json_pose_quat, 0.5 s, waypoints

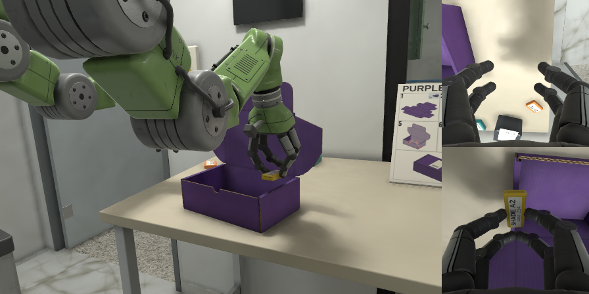R 483 -118 127, 24 0 -97, -4 100 0, 22, tips 18 -19 146, 18 20 146, -18 6 142, -18 -6 142. L 521 258 132, 9 -11 -99, 7 99 -10, 63, tips 18 40 147, 18 -39 147, -18 -39 146, -18 39 147. Base. Camera -179 -495 352, 76 61 -22, 62 -78 -6
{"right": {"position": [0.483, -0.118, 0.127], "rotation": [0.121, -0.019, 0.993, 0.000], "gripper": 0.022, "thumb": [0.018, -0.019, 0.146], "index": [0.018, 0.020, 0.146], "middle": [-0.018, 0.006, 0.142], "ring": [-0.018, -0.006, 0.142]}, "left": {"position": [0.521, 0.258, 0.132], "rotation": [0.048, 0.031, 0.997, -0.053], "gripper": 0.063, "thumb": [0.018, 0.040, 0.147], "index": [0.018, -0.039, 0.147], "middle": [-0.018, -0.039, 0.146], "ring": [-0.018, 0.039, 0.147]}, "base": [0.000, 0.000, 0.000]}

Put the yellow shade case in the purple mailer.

{"right": {"position": [0.479, 0.036, 0.128], "rotation": [0.105, 0.033, 0.994, -0.003], "gripper": 0.008, "thumb": [0.018, -0.005, 0.141], "index": [0.018, -0.001, 0.139], "middle": [-0.018, 0.001, 0.139], "ring": [-0.018, 0.000, 0.140]}, "left": {"position": [0.521, 0.259, 0.132], "rotation": [0.048, 0.031, 0.997, -0.054], "index": [0.018, -0.039, 0.146], "middle": [-0.018, -0.039, 0.147]}}
